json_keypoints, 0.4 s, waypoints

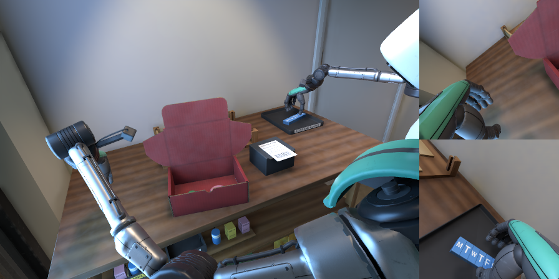R 640 -462 57, 1 0 -100, 100 -6 1, 51, tips 15 14 124, 21 80 126, 4 80 126, -12 81 122, -28 83 110. L 635 424 133, 1 0 -100, -97 25 -1, 40, tips 15 -20 124, 21 -74 125, 4 -74 125, -12 -75 122, -27 -77 109. Base. Camera 69 494 507, 70 -53 -48, -64 -77 -10
{"right": {"points": [639.0, -461.8, 177.4, 604.4, -459.6, 57.0, 675.8, -464.0, 57.7], "thumb": [15.0, 13.8, 124.3], "index": [20.9, 80.2, 125.7], "middle": [3.6, 80.4, 125.5], "ring": [-12.3, 80.9, 122.0], "little": [-28.0, 82.8, 109.6]}, "left": {"points": [633.9, 423.7, 253.0, 606.0, 431.1, 132.8, 663.8, 416.0, 133.3], "thumb": [14.8, -19.6, 124.4], "index": [21.0, -74.4, 125.4], "middle": [4.2, -74.3, 125.2], "ring": [-12.4, -75.1, 121.7], "little": [-27.3, -77.3, 109.0]}, "base": [0.0, 0.0, 0.000]}

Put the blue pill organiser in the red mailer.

{"right": {"points": [637.8, -462.4, 140.0, 603.4, -460.2, 19.6, 674.7, -464.6, 20.3], "thumb": [15.0, 14.1, 124.3], "index": [20.8, 80.6, 125.6], "middle": [3.6, 81.0, 125.5], "ring": [-12.3, 81.2, 122.0], "little": [-28.0, 82.7, 109.6]}, "left": {"points": [634.0, 423.5, 253.2, 606.1, 430.9, 132.9, 663.8, 415.9, 133.4], "thumb": [15.5, -19.2, 124.1], "index": [20.9, -73.9, 125.9], "middle": [4.1, -74.3, 125.2], "ring": [-12.5, -75.0, 121.7], "little": [-27.0, -78.0, 109.4]}}
